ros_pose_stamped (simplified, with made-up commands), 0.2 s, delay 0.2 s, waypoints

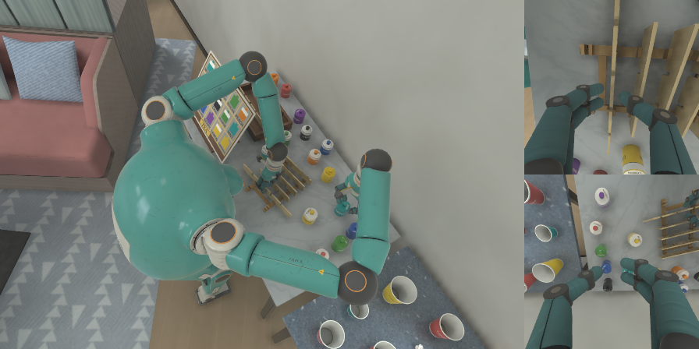R 440 -264 1109, -1 -1 -100, 0 100 -1, 25, tips 0 -21 145, 12 20 147, -12 20 147. L 342 21 844, -7 -1 -100, 98 20 -7, 21, tips 0 19 146, 12 -19 147, -12 -18 147. Base. Camera -72 -479 1970, 32 42 -85, 87 -48 9
right_pose: {position: {x: 0.4399, y: -0.2644, z: 1.1088}, orientation: {x: 0.000, y: -1.000, z: 0.006, w: 0.004}}
right_gripper: {position: 0.0246}
right_thumb: {thumb_x: 0.0000, thumb_y: -0.0213, thumb_z: 0.1453}
right_index: {index_x: 0.0115, index_y: 0.0204, index_z: 0.1467}
right_middle: {middle_x: -0.0115, middle_y: 0.0204, middle_z: 0.1467}
left_pose: {position: {x: 0.3421, y: 0.0211, z: 0.8443}, orientation: {x: -0.632, y: -0.774, z: 0.025, w: 0.023}}
left_gripper: {position: 0.0206}
left_thumb: {thumb_x: 0.0000, thumb_y: 0.0192, thumb_z: 0.1458}
left_index: {index_x: 0.0115, index_y: -0.0186, index_z: 0.1466}
left_middle: {middle_x: -0.0115, middle_y: -0.0185, middle_z: 0.1465}
base: {forward: 0.0000, left: 0.0000, turn_left: 0.000}

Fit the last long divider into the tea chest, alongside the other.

right_pose: {position: {x: 0.4396, y: -0.2641, z: 1.1080}, orientation: {x: 0.000, y: -1.000, z: 0.001, w: -0.001}}
right_gripper: {position: 0.0252}
right_thumb: {thumb_x: 0.0000, thumb_y: -0.0218, thumb_z: 0.1447}
right_index: {index_x: 0.0115, index_y: 0.0208, index_z: 0.1469}
right_middle: {middle_x: -0.0115, middle_y: 0.0208, middle_z: 0.1470}
left_pose: {position: {x: 0.3421, y: 0.0211, z: 0.8263}, orientation: {x: -0.636, y: -0.771, z: 0.025, w: 0.022}}
left_gripper: {position: 0.0042}
left_thumb: {thumb_x: 0.0000, thumb_y: 0.0091, thumb_z: 0.1458}
left_index: {index_x: 0.0115, index_y: -0.0105, index_z: 0.1466}
left_middle: {middle_x: -0.0115, middle_y: -0.0104, middle_z: 0.1466}
